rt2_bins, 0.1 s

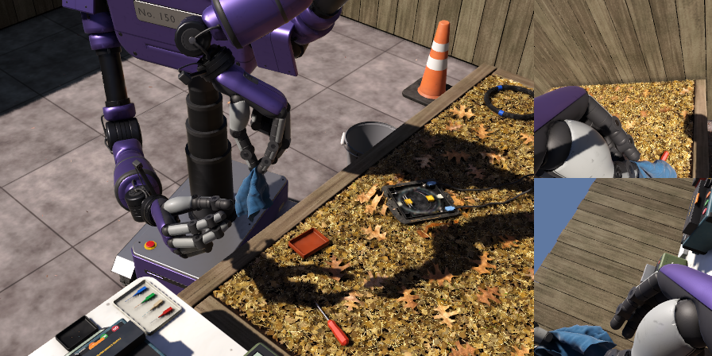R 604 415 927, -30 88 36, 94 33 0, 34, tips 26 52 218, 42 112 220, 11 112 220, -17 70 116, -37 68 104. L 553 501 1088, 20 10 -98, 40 -91 -1, 0, tips 27 -68 217, 42 -89 219, 11 -88 218, -18 -75 98, -39 -73 89. Camera 1665 1085 2066, -69 -35 -63, -45 89 0

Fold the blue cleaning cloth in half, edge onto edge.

0 126 133 131 128 128 128 203 128 128 128 128 128 128 128 128 128 128 128 128 128 128 128 128 128 128 128 128 128 255 128 128 128 128 128 128 128 128 128 128 128 128 128 128 128
